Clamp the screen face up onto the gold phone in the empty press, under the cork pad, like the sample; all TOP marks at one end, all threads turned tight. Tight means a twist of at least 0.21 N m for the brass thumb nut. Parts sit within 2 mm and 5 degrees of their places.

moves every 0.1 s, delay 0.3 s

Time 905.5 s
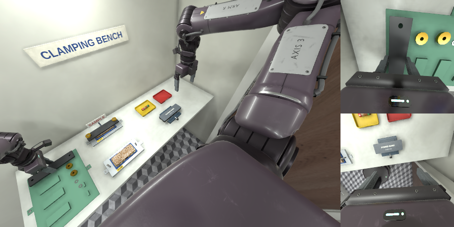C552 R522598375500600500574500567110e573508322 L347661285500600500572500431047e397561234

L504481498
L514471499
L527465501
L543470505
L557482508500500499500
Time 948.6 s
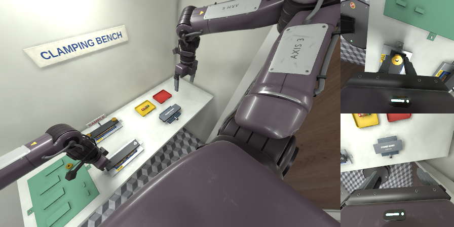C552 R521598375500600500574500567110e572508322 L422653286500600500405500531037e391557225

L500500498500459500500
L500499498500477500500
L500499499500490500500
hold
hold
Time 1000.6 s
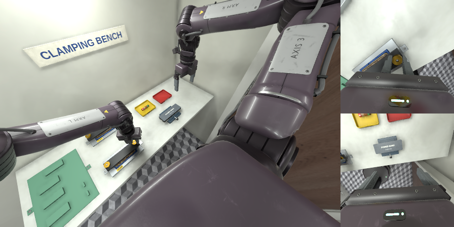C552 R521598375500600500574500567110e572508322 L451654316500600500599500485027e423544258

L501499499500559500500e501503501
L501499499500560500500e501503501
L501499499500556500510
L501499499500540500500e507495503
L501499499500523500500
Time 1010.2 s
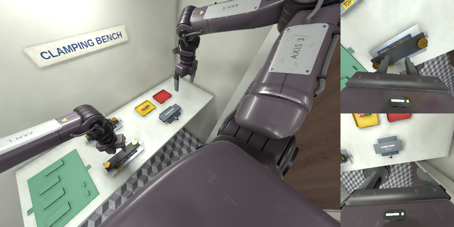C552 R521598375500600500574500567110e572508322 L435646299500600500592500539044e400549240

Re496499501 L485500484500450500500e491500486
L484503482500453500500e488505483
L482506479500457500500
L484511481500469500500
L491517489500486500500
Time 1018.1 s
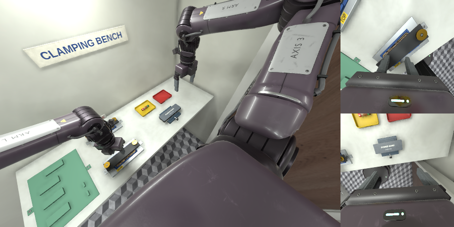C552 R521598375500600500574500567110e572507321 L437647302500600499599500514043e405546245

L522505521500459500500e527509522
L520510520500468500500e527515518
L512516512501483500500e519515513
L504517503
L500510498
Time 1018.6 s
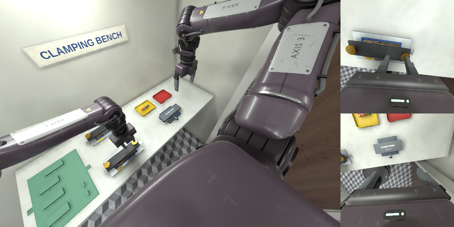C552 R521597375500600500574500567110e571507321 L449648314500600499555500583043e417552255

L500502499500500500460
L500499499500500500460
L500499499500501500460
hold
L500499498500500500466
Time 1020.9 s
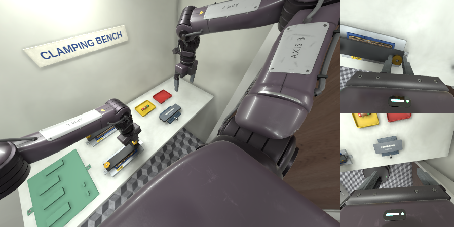C552 R521598375500600500574500567110e572507321 L451654316500600500567500574027e420553257

L500499499500522500500
L500499499501521500500
L501499499501520500500
L501499499500518500500
L501499499500516500500
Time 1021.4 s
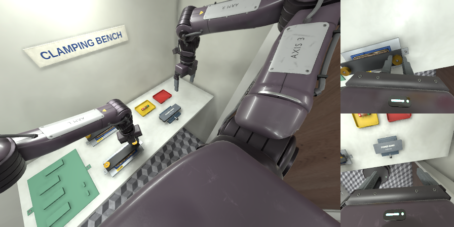C552 R521598375500600500574500567110e571507321 L451654316500600500592500539027e421550257

L501499499500515500500
L500499499500514500500
L500499499500513499500
L500499499500512499500
L500499499501512500500
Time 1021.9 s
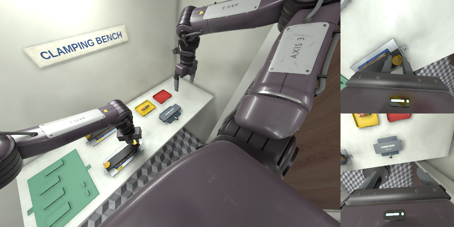C552 R521598375500600500574500567110e571507321 L451654316499600500599501511027e422548258

L501499499501511500500
L501499499500510500500
L500499499500509500500e502504501
L500499499500508500500
L500499498500508500500
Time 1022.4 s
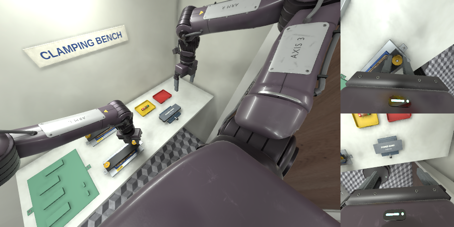C552 R521598375500600500574500567110e571507321 L451654316500600500600500492027e423546258

L500499498500508500500
L500499498500507500500
L500499498500507500500
hold
hold
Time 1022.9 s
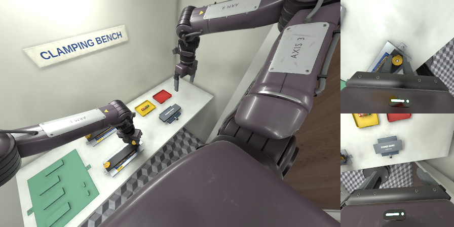C552 R521598375500600500574500567110e571507321 L451654316500600500598500479027e422546258

hold
hold
hold
hold
hold
hold
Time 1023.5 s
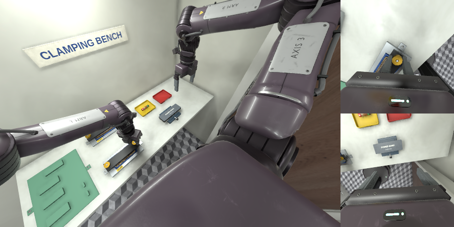C552 R521598375500600500574500567110e571507321 L451654316500600500597500475027e422546258

hold
hold
hold
hold
hold
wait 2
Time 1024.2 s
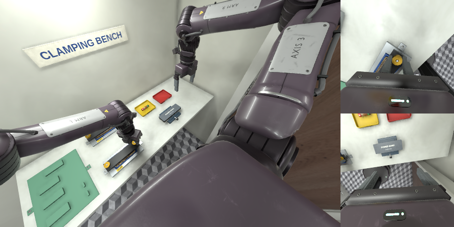C552 R521598375500600500574500567110e571507321 L451654316500600500597500475027e422546258

hold
hold
L500499498500501500523
hold
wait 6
L500495499
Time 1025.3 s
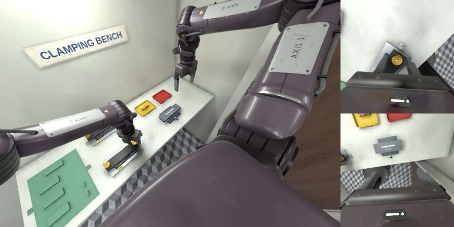C552 R521598375500600500574500567110e571507321 L451654316500600499597500474050e422546258

L500485499
L500471497
L501456493
L503452482
L505460466
L505474459
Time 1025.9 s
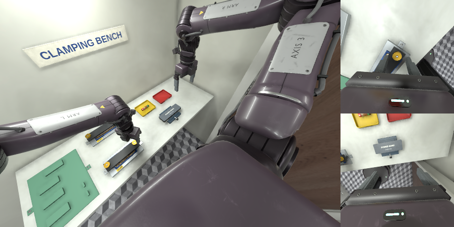C552 R521598375500600500574500567110e571507321 L451642315500600500597500474050e420538256

L504488464
L503497476
L502500489
hold
hold
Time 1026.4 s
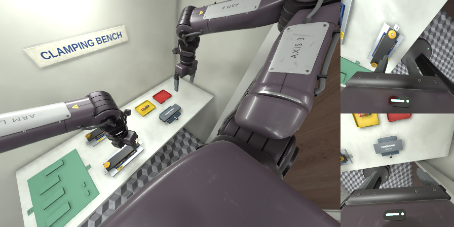C552 R521598375500600500574500567110e571507322 L454630299500600500597500474050e410530247

hold
L500500498
hold
L500500498
hold
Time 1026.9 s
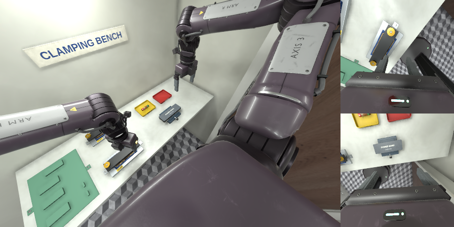C552 R521598375500600500574500567110e571507321 L454630298500600500597500474050e410530247

L500500499
hold
L500500498
hold
hold
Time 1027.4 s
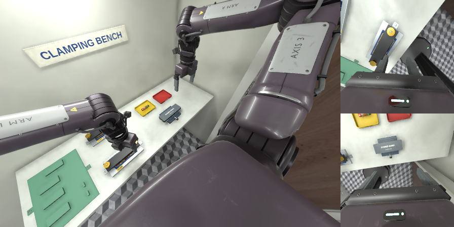C552 R521598375500600500574500567110e571507321 L454630298500600499597500474050e410530247

hold
hold
hold
hold
hold
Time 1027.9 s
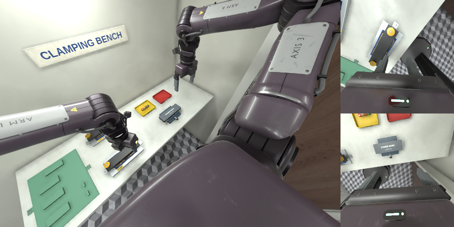C552 R521598375500600500574500567110e571507321 L454631298500600499597500474050e410530247

done
